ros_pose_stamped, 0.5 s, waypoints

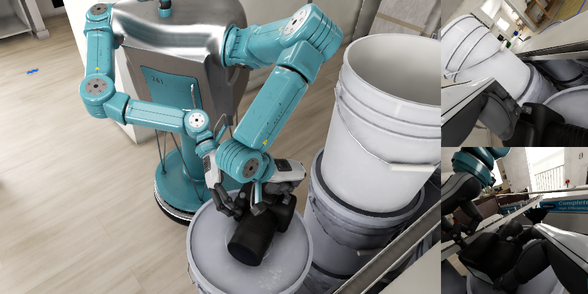R 453 348 800, -2 83 -55, 100 -1 -6, 85, tips 17 -2 125, 21 97 126, 4 97 125. L 440 448 849, -23 2 -97, 67 -72 -17, 0, tips 21 -44 80, 18 -48 125, 6 -43 74. Camera 956 490 1475, -66 -27 -70, -38 93 0
right_pose: {position: {x: 0.4535, y: 0.3479, z: 0.8002}, orientation: {x: -0.636, y: -0.610, z: -0.318, w: 0.350}}
right_gripper: {position: 0.0845}
right_thumb: {thumb_x: 0.0172, thumb_y: -0.0024, thumb_z: 0.1249}
right_index: {index_x: 0.0211, index_y: 0.0972, index_z: 0.1259}
right_middle: {middle_x: 0.0043, middle_y: 0.0969, middle_z: 0.1251}
left_pose: {position: {x: 0.4398, y: 0.4476, z: 0.8485}, orientation: {x: -0.921, y: -0.371, z: 0.105, w: 0.051}}
left_gripper: {position: 0.0000}
left_thumb: {thumb_x: 0.0206, thumb_y: -0.0439, thumb_z: 0.0803}
left_index: {index_x: 0.0176, index_y: -0.0477, index_z: 0.1245}
left_middle: {middle_x: 0.0059, middle_y: -0.0433, middle_z: 0.0744}

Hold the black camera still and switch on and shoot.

right_pose: {position: {x: 0.4538, y: 0.3468, z: 0.7991}, orientation: {x: -0.637, y: -0.609, z: -0.318, w: 0.350}}
right_gripper: {position: 0.0696}
right_thumb: {thumb_x: 0.0160, thumb_y: 0.0215, thumb_z: 0.1260}
right_index: {index_x: 0.0203, index_y: 0.0831, index_z: 0.1276}
right_middle: {middle_x: 0.0041, middle_y: 0.0864, middle_z: 0.1251}
left_pose: {position: {x: 0.4389, y: 0.4476, z: 0.8550}, orientation: {x: -0.921, y: -0.371, z: 0.105, w: 0.052}}
left_thumb: {thumb_x: 0.0206, thumb_y: -0.0440, thumb_z: 0.0802}
left_index: {index_x: 0.0173, index_y: -0.0485, index_z: 0.1242}
left_middle: {middle_x: 0.0059, middle_y: -0.0433, middle_z: 0.0743}
